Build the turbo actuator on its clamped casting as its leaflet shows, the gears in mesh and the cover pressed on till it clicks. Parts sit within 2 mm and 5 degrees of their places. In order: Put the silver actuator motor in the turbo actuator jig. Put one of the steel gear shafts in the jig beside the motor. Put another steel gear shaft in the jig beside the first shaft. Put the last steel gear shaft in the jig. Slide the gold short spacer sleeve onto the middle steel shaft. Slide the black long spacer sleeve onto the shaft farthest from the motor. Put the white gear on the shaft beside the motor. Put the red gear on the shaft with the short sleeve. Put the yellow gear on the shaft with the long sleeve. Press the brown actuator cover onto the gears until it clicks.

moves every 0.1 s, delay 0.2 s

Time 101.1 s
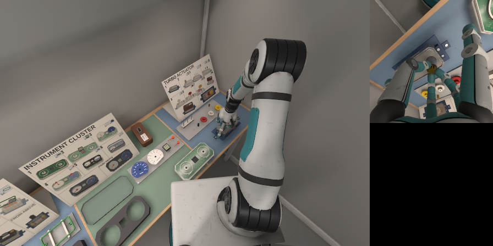C556 R562707388499600500431499572015t500485646i594470644m509513646r491512646l400467640e554559332

hold
hold
hold
R501503499
R501507499
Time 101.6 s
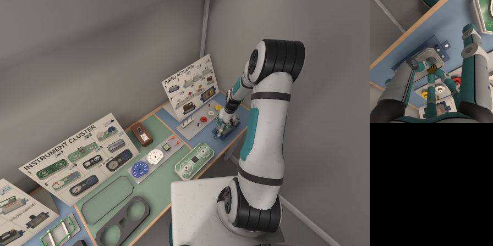C556 R562708388499600500431499572015t500485646i594470644m509513646r491512646l400467640e554559333

R500511499
R500512499
R500510499
R501506499t500511493m496492495r505490494l501500500
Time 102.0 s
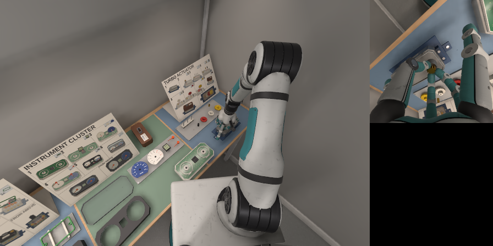C556 R562712388499600500431499572015t500485646i594470644m509513646r491512646l400467640e555562335

Rt500504498m498497498r502497498l501500500
Rt500499500m500501500r500501500l499500500
Rm500501500l499500500
Rt500499500m501501500r499501500
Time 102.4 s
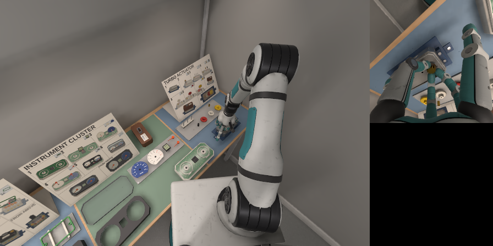C556 R562714388499600500431499572017t500484646i594470644m509514646r491513646l401467640e555564336

hold
Rt500497500m502502500r498502500
hold
Ri504498497l497499498
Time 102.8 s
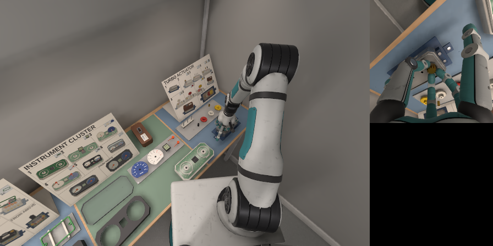C556 R562714388499600500431499572020t500482646i594470644m510515646r490514646l400467640e555564336

Rt500498500i510497493m501501500r499502500l492498494
Ri511496492m501501500l492498494
Ri512496491r499501500l493498494
Ri510497492l493498494
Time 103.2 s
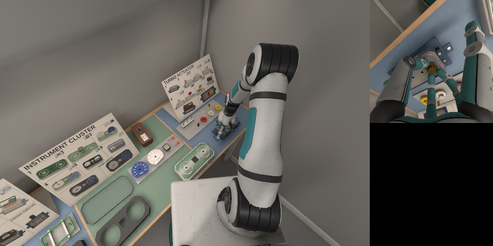C556 R562714388499600500431499572025t500479646i600468640m511517646r488517646l396466637e555564336

Ri507498494l496499497
Ri504499496l496499496
Rl497499497
R500497499i502499499
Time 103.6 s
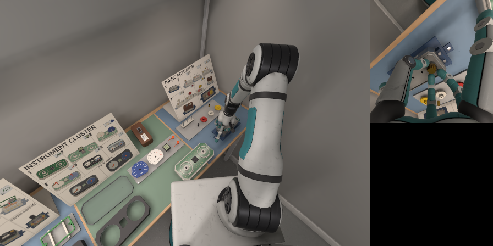C556 R562714388499600500431499572027t500479646i611464631m512517646r488517646l390465632e555564336

R500495499
R500490499
R499486500t500501500m500499500r501499500
R491482504t500505500m498496500r503496500
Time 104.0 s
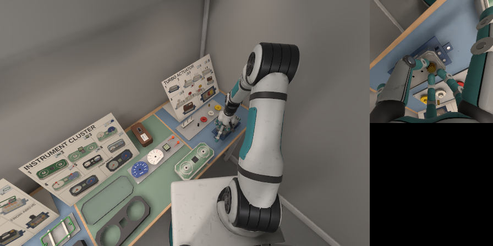C556 R562712388499600500431499572027t500479646i613463629m512517646r488517646l387464629e555562335

R480482509
R465487515t500501500m500499500r501499500
R455492520t500506497i497501502m497495497r503495497l502500502
R450497522t500501500i500501500m499500500r500499500l500499500
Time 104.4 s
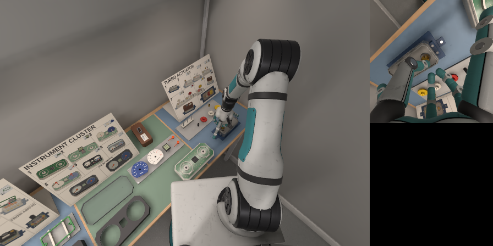C556 R553705392499600500431499572019t500483646i613463629m511514646r490514647l387464629e549559333

R449498522t500506498i498501502m497496498r503496498l502501502
R450499522t500509495i496501504m495493496r505493496l504501503
R451499522t500498501i501499499m501501501r499501501l499500499
R453503520t500494503
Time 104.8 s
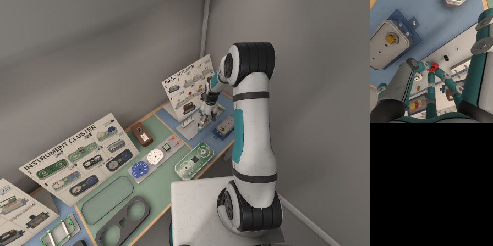C556 R534705401500600500431500572011t500488645i611464631m508512645r492511645l389464631e541562336

R459507518
R473513512
R488518505
R497517501
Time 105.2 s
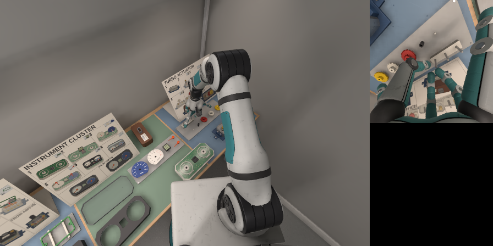C556 R514708410500600500431500572016t500484646i612463629m510513646r490512646l387463629e530572340

R500513499
R501508499
R501505499
R501502500
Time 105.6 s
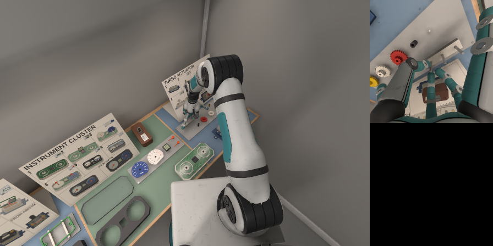C556 R513714410499600500431500572017t500484646i613463629m510513646r490513646l387463629e528576343

hold
R502499499
hold
hold
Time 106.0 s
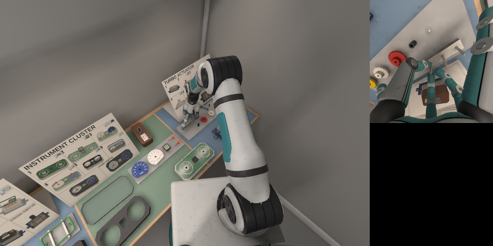C556 R513715410499600500431499572017t500484646i613463629m510513646r490513646l387463629e528577343

hold
hold
R502498499
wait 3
R500500499
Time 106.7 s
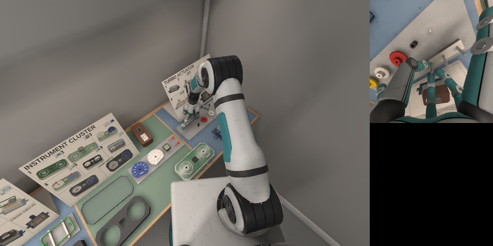C556 R513715410499600500431499572017t500484646i613463629m510513646r490513646l387463629e528577343

Rt500502500r501499500
R501500498t500505500m498497500r503497500
hold
R501499499t500504500m497497500r503496500
Rm497497500
